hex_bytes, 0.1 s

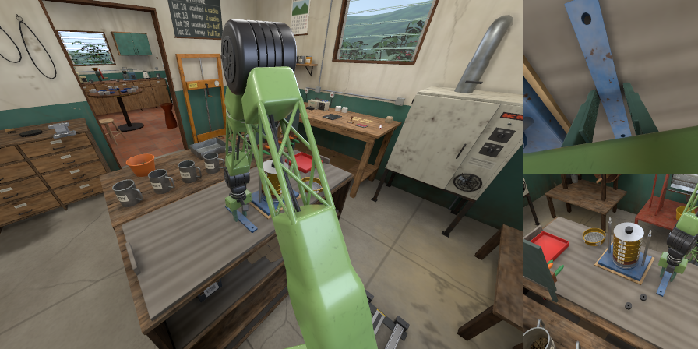R -103 662 640, 0 100 0, -76 0 -66, 41. Base. Head -10 33. Camera 681, 0 54 84, 100 0 0

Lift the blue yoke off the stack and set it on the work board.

8008027AE8008008008D0800800800800800
